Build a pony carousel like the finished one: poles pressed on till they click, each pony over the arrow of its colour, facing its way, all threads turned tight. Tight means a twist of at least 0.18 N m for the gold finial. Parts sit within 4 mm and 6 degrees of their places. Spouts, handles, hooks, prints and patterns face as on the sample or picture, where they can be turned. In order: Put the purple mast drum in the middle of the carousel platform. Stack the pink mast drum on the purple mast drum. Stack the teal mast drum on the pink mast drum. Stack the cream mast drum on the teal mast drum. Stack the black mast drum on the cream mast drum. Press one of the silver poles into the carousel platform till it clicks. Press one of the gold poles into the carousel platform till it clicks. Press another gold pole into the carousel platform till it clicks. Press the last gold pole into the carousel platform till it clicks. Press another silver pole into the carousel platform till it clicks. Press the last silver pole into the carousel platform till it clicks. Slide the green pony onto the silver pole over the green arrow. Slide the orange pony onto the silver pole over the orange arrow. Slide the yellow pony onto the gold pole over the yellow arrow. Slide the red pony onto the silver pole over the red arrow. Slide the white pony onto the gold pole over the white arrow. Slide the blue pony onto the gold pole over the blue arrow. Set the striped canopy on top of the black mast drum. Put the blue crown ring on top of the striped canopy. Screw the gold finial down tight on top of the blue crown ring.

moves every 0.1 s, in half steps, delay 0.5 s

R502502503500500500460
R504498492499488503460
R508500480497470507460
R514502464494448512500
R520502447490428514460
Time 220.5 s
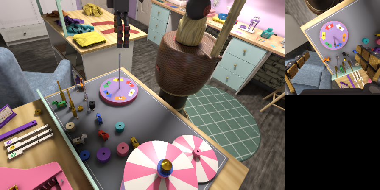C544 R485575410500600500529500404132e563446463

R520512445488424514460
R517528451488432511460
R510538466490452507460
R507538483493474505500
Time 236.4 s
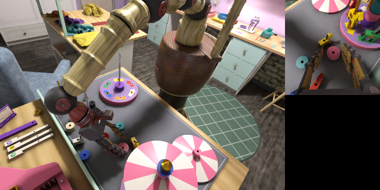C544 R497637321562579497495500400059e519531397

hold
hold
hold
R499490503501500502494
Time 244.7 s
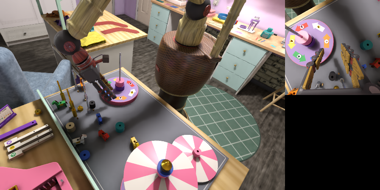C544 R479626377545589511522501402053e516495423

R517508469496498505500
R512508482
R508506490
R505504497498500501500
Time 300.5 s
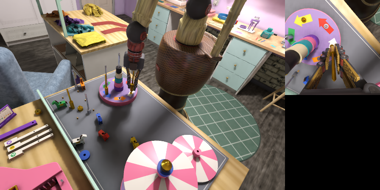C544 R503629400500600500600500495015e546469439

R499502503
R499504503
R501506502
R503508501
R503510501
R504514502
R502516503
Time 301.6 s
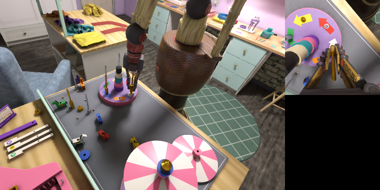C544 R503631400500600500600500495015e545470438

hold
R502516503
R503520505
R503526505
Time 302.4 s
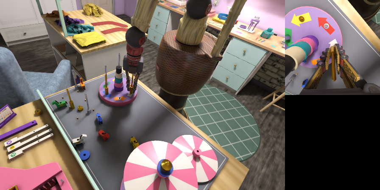C544 R502634400500600500600500495015e543472437

R503546508
R501502502500500500500
hold
hold
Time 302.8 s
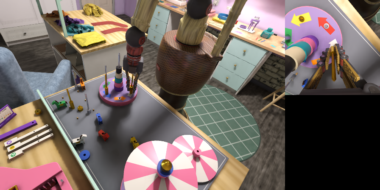C544 R502634400500600499600500495015e542472436

hold
hold
hold
R506502505501500502515
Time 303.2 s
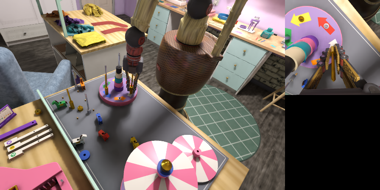C544 R502634400501600499600499495015e542473437

hold
hold
hold
hold
hold
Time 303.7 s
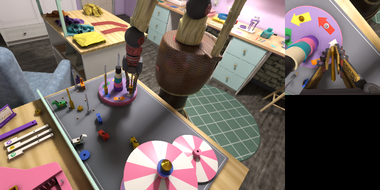C544 R502634400501600499600499495015e543472437

hold
hold
R501488502
R501464502
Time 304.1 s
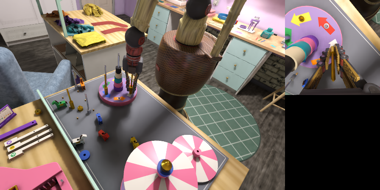C544 R502634400500600499600500495017e543472437

R501432502
R503400501
R502380499500502500500
R500374493500506500500
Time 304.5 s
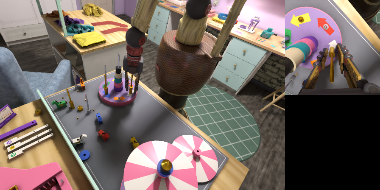C544 R502635400500600500600500495030e543472437

R493382476502516499500
R482398449502532499500
R461428430502552499500
R434468422502572499500
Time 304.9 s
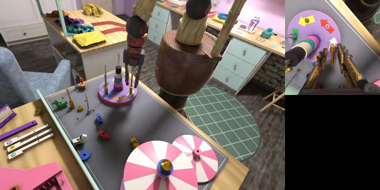C544 R502621400500600500600500495030e550464443

R406494431500582500500
R388502451500584500500
R382500470498582501500
R378500482498580501500
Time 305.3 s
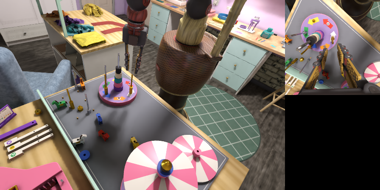C544 R501596395499600499598500482030e560454451

R378500485499578503500
R379506484499576503500
R385514485499572503500
R393528487499568503500
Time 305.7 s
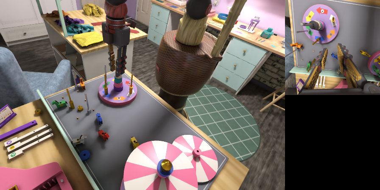C544 R482592380500600501573500432030e548460441

R411544491498558504500
R438560495498542504500
R464560498499524503500
R486550500499512503500
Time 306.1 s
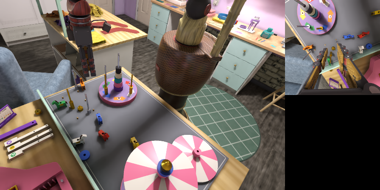C544 R459592376501600501531500405030e532470435

R497534502
R501522504
R502512503
R501506502
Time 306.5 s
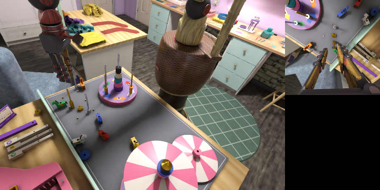C544 R436601373501600500482501402030e518484430

hold
hold
hold
R500524500
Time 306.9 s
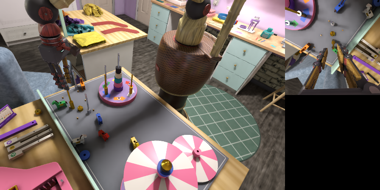C544 R434609372500600500477500403030e515489429

R499552498
R500580500
R500588500
R502586503
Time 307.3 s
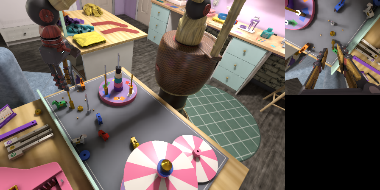C544 R433610372500600500477500403030e515489429

R503574505
R503556505
R504540502498500501470
R501524502
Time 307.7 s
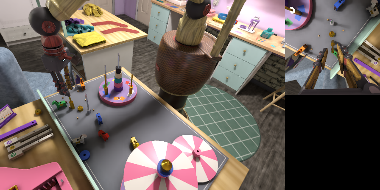C544 R433620372500600500477500403030e512496427

R502514503
hold
R503502501
hold
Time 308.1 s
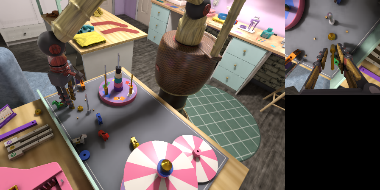C544 R433637372500600501477501403030e509505424

hold
hold
hold
R504474509
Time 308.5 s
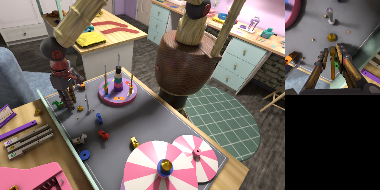C544 R433640372500600500477500403022e508507424

R508450521
R514438556500498500500
R527448591500496500500
R530464613500494500500
